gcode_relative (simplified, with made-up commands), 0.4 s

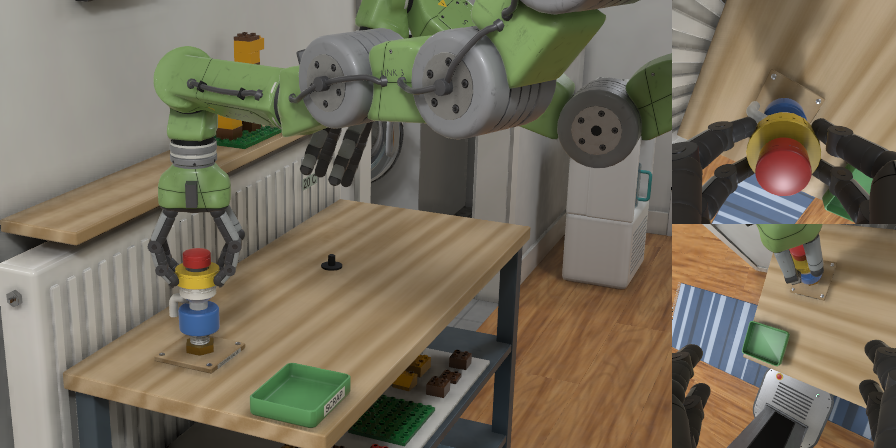R 445 -58 263, 18 38 -91, 37 -88 -30, 126, tips 18 -74 147, 18 74 147, -18 74 147, -18 -74 147. L 603 15 121, 1 0 -100, -86 -51 -1, 43, tips 19 29 147, 18 -30 147, -18 -30 147, -18 30 147. Base. Camera -230 1133 654, 46 -83 -32, -87 -49 0

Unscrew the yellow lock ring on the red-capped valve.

T2 G91 G1 X0.4 Y0.3 Z0.3 A-0.1 B0.0 C23.9 S22.6
T2 M100 (thumb) -0.6 -33.5 -22.0
T2 M100 (index) 0.0 42.2 -35.4
T2 M100 (middle) 0.0 42.1 -35.6
T2 M100 (ring) 0.0 -42.6 -35.6
